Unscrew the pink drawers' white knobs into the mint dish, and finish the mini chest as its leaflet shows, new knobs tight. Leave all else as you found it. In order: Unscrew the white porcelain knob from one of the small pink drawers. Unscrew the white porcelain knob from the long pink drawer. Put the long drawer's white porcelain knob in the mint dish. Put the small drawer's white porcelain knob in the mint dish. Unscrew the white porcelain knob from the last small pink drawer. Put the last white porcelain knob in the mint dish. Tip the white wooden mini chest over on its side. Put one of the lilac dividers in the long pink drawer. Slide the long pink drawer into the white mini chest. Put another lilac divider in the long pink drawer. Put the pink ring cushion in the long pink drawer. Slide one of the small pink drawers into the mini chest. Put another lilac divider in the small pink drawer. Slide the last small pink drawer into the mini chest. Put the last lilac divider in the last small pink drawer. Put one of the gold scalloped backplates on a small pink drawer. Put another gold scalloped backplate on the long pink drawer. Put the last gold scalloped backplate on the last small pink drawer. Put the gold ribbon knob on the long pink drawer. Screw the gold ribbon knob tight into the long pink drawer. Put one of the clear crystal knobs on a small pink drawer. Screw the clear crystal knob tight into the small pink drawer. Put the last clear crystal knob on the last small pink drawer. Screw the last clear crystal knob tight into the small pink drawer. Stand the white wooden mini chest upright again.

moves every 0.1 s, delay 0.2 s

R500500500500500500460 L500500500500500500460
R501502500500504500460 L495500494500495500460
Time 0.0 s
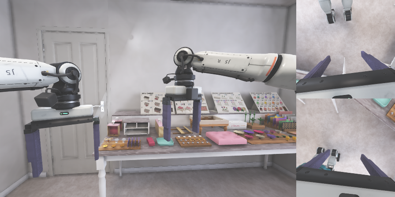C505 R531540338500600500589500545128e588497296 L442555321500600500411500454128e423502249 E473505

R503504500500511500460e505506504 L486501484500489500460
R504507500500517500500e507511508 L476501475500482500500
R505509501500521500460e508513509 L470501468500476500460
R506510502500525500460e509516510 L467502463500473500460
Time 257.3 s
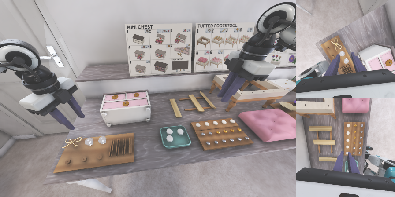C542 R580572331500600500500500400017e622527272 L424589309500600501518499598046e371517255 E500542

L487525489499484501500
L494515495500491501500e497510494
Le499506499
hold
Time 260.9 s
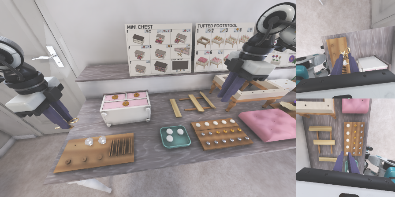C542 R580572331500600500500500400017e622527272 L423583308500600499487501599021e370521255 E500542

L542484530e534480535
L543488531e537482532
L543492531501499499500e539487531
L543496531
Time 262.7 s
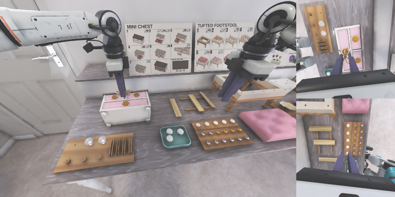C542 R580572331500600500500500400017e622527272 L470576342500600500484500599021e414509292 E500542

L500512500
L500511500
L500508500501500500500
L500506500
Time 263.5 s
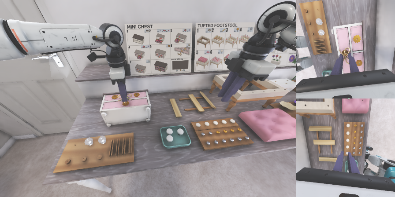C542 R580572331500600500500500400017e622527272 L471583342500600500483500599021e414512293 E500542

L500504500
hold
hold
L500503501500523500500
L500503500500546501500
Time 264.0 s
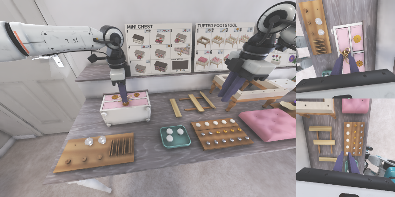C542 R580572331500600500500500400017e622527273 L471584342501600500483500599021e413513294 E500542

L500503500501554500500
L500503500501551500500
L499503500500531500500
L499503501500511500500
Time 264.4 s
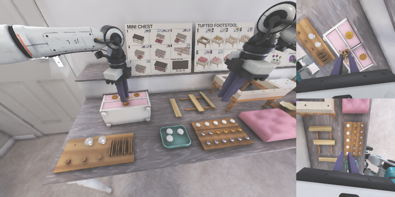C542 R580572331500600500500500400017e622527272 L471584342500600500538500593021e413515294 E500542

hold
hold
L499498500
L499493500
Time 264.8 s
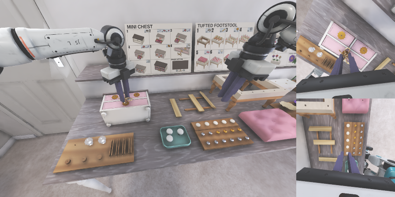C542 R580572331500600500500500400017e622527273 L471584343500600499562501579021e413516295 E500542

L500492500
hold
hold
hold
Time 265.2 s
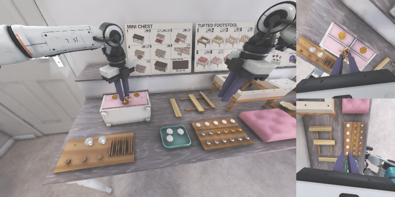C542 R580572331500600500500500400017e622527272 L471583342500600500562500579021e413515294 E500542

hold
L500501500
L500504500
L500505500e499499499
L500504500
L500502499
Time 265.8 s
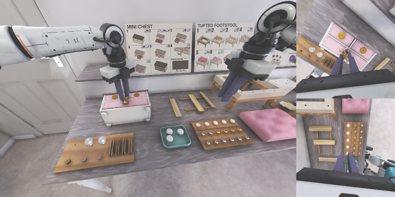C542 R580572331500600500500500400017e622527272 L471583342500600500562500578021e413515294 E500542

L500503500500504499500
L500503500500522499500
L500503500500541500500
L500503500500550500500
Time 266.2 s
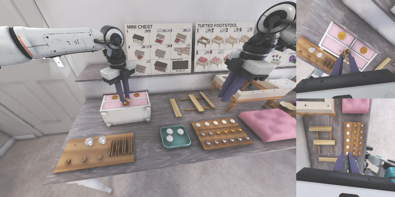C542 R580572331500600500500500400017e622527272 L471584343500600500564500577021e413515295 E500542

L500503500500552499500
L500504500500552499500
L500504500500552499500
L500504500500552499500
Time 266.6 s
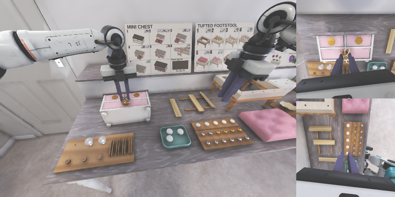C542 R580572331500600500500500400017e622527272 L471584343499600500598501518021e413518295 E500542

L500504500500552499500e497504500
L500504501499552499500
L500504501499551499500
L500503501500551499500
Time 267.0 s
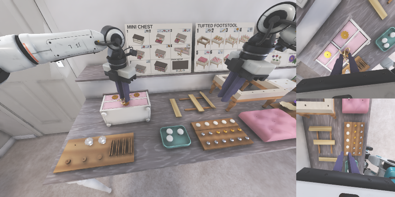C542 R580572331500600500500500400017e622527273 L471584342499600501582501442021e412520296 E500542

L500503501500552499500
L500503501500552499500
L500503501500552499500
L501503501499552499500
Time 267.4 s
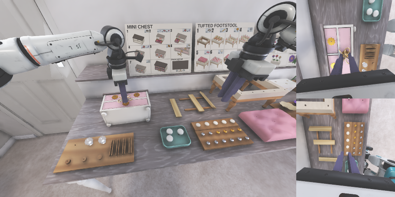C542 R580572331500600500500500400017e622527273 L471585342499600500516501401021e412522296 E500542

L501503501499552499500e499503500
L501504501500552499500
L501504500500552500500
L501504500500552500500
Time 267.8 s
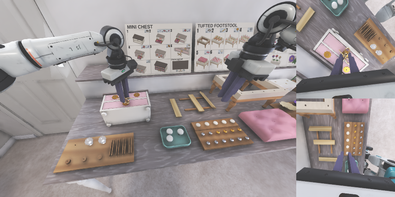C542 R580572331500600500500500400017e622527273 L471585342500600501441500419021e412524296 E500542

L501504500499552500500
L501504500499552500500
L501504500500552500500
L500504500500552501500
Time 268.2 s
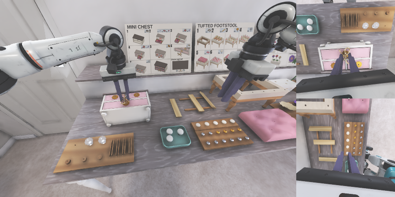C542 R580572331500600500500500400017e622527273 L471585343500600501401500485021e412525296 E500542

L500504500500548501500
L500504499500530501500
hold
L500504500
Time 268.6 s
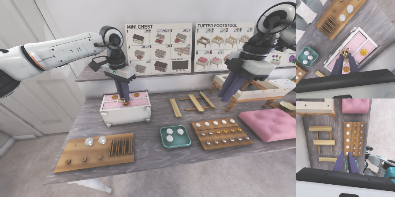C542 R580572331500600500500500400017e622527272 L471585343501600500419500558021e411527297 E500542

hold
L500500500500500500500
hold
hold
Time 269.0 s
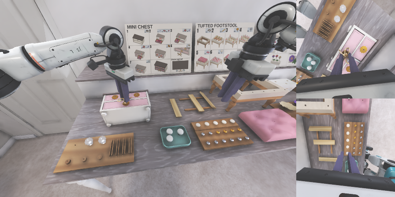C542 R580572331500600500500500400017e622527272 L471585343501600501424500565021e412527297 E500542

hold
L500500500500500500540
L500500500500500500540
L500500500500500500540
L500500500500500500540
L500500500500500500540
L500500500500500500525
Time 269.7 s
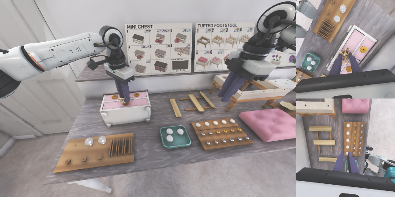C542 R580572331500600500500500400017e622527272 L471585342501600501424500565040e411527297 E500542

hold
hold
hold
hold
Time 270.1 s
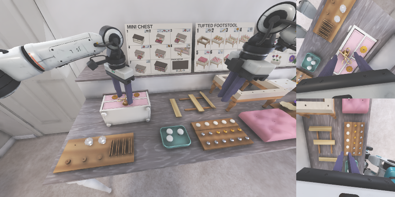C542 R580572331500600500500500400017e622527272 L471585342501600501424500565080e411527297 E500542

L500501500500499500500
L500502500499482501500
L500503500499460501500
L500502500500449500500
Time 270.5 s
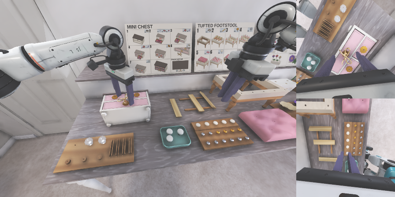C542 R580572331500600500500500400017e622527272 L471585342501600500421500561086e411527297 E500542

L499501500500446500500
L499500500500446500500
L500500500500446500500
L501500500500446500500
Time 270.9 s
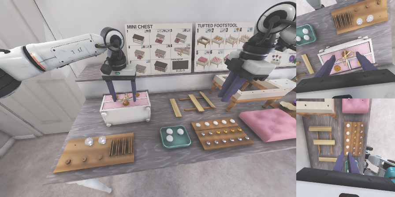C542 R580572331500600500500500400017e622527272 L471586343500600500401500488086e412527297 E500542

L500500500500446499500e499494499
L500500500500446499500
L500500500500446500500
L501500500500447500500
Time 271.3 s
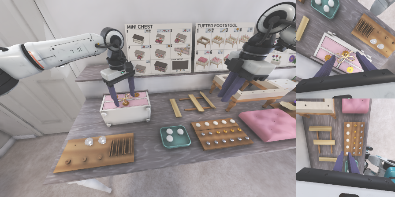C542 R580572331500600500500500400017e622527272 L471586342500600500442500418086e412526296 E500542

L500500500500447500500
L499500499500446500500
L500500500500446500500
L500500500500446500500
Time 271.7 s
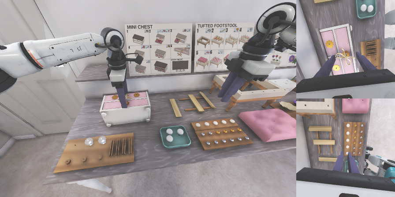C542 R580573331500600500500500400017e622527272 L471586342500600500521500402086e412524296 E500542

L500500500500446500500e500493498
L500500500500446500500
L500500500500447500500
L500500500500447500500
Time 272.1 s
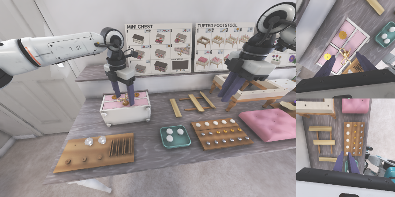C542 R580572331500600500500500400017e622527272 L471585342500600500587500450086e412522296 E500542

L500500500500446500500
L500500500500446500500
L500500500500446500500
L500500500500446500500
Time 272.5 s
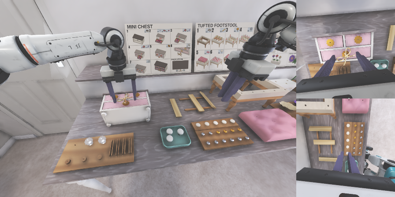C542 R580572331500600500500500400017e622527272 L471585342500600500595500531086e412520295 E500542

L500500500500446500500e501491498
L500500500500447500500
L500500500500447500500
L500500500500446500500
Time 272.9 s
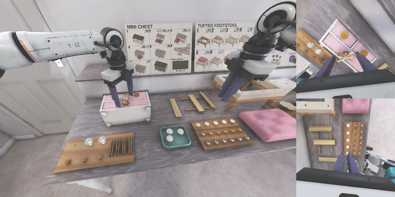C542 R580572331500600500500500400017e622527272 L471586342500600500541500591086e412518295 E500542

L500500500500447500500
L500500500500465500500
L500500500500487500500
hold
